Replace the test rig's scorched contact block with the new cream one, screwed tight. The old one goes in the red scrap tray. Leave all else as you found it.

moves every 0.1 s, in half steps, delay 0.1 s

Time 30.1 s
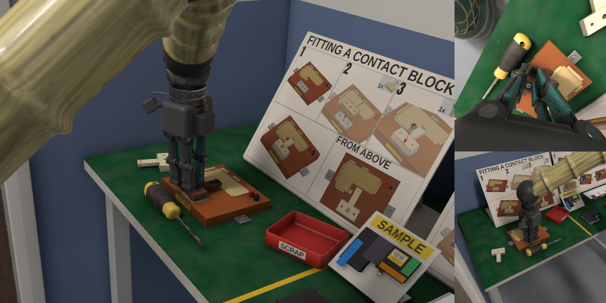C525 R487620483500600500575500566017e489506376

R512498507500616500500
R514498504500616500500
R513498501501618498500
R514498497501618498500e430464533
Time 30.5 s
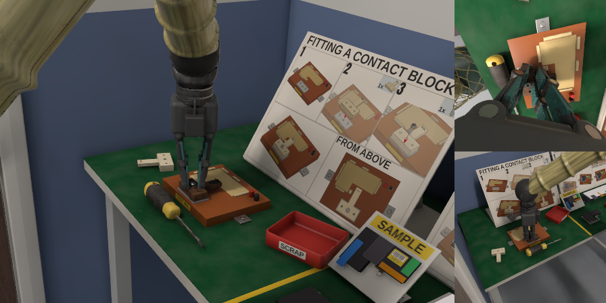C525 R489621484500600500600500496017e478499381

R513498494500616500500
R512500491500616500500
R509500489500616500500
R505498487501616498500
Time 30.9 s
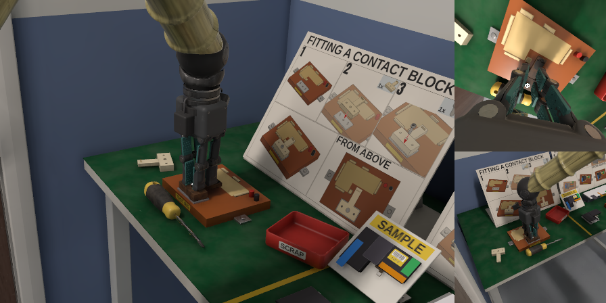C525 R492621482500600500552500414017e458491391

R504498486501618498500e418480540
R499500486500618500500
R497500486500616500500
R495500488500610500500
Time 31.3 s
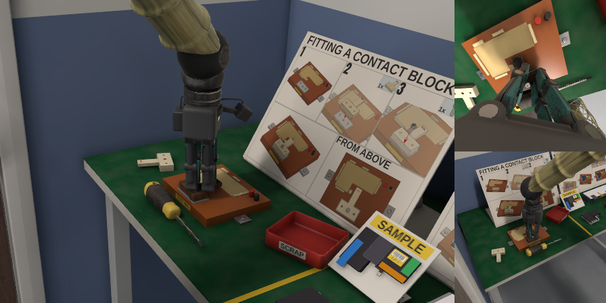C525 R492621479500600500477500403017e445488398

R493500489500598500500
R495500492500570500483
R497500498500532500500
hold
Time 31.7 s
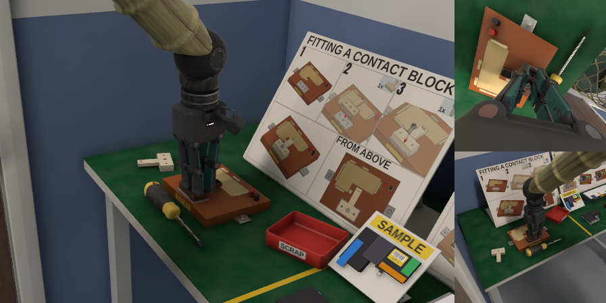C525 R491621477500600500424500435010e428488407

R500500500
hold
hold
R502500504500464500500
R505500508500426500500e561496464
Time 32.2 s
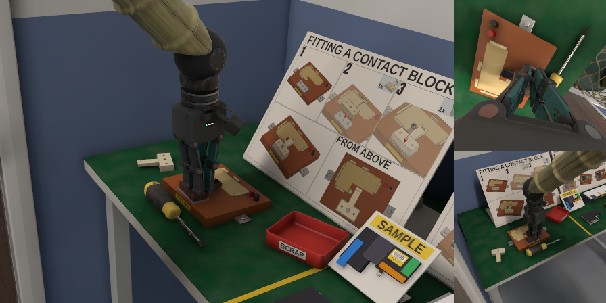C525 R491621477500600500424500435009e428488407

R506500510500400500500e583498454
R503500514500388500500e590504451
R501500514500382500500
R496500514501382503500
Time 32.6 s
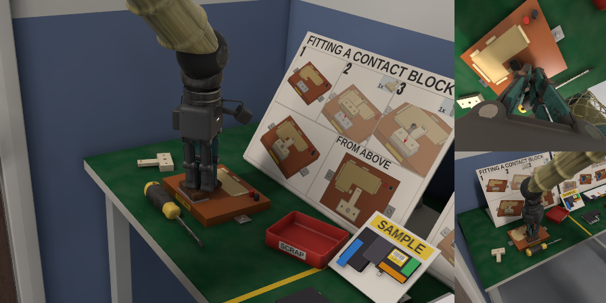C525 R493621479501600499482500402009e442488399

R495500513501382503500
R491500511499382502500
R488500509499382502500e589530455
R487500506501382503500e592534455
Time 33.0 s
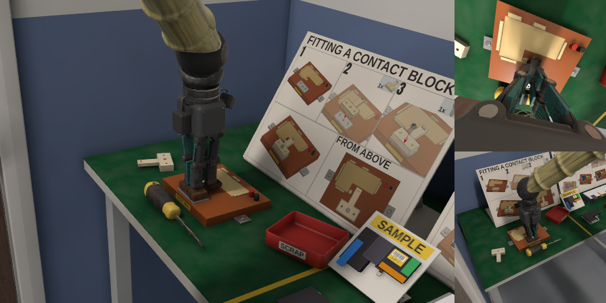C525 R492620482501600500564499423009e460491391

R485500502500382504500e587536456
R484500500499382502500e582540460
R483500497499382502500
R485500494498382503500
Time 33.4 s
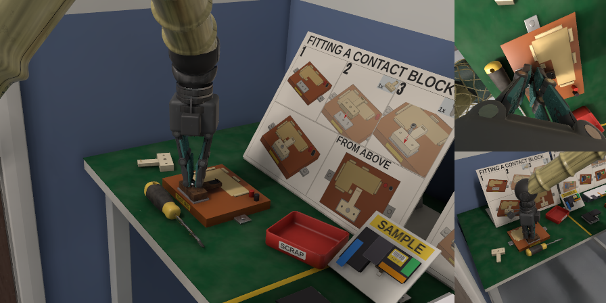C525 R489620484501600500600499501009e477498382

R487500490498382503500
R488500488499382502500e568552464
R490500485499382502500e566554463
R493500484498384503500e560552466
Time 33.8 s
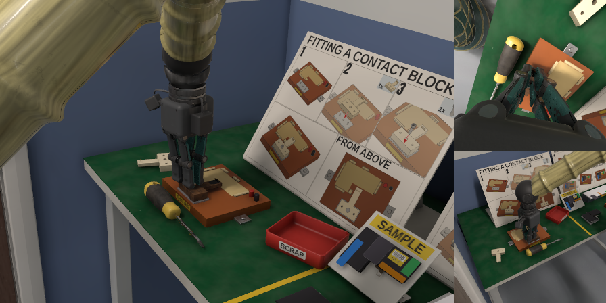C525 R486620482501600500563499578009e491508375

R498500485498386503500e553552469
R500500484499388502500e550550471
R504500486499390502500e543548474
R505500487497392501500e539546477
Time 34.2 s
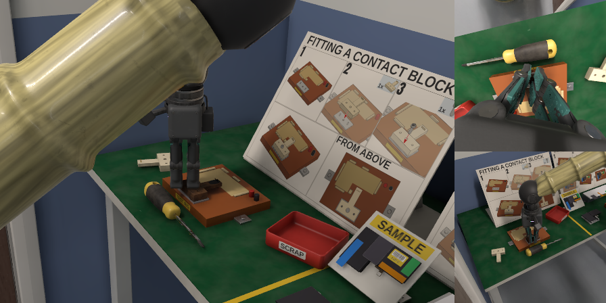C525 R485620479500600501482499598009e502518368

R507500488498394499500e536546479
R509500489500394500500e532542482
R511500493499398502500e530540485
R510500494497404501500e525536489
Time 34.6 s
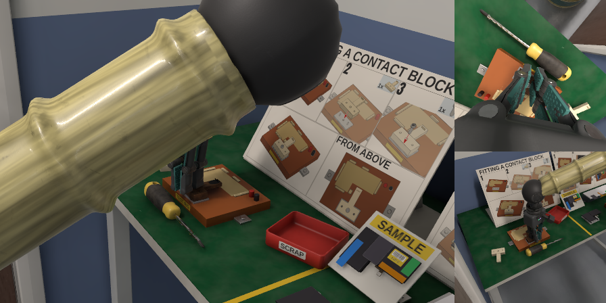C525 R487620477500600501417500555009e510528363

R507500497498430499510e516526493
R503500499500468500507
R500500500500492500500
hold
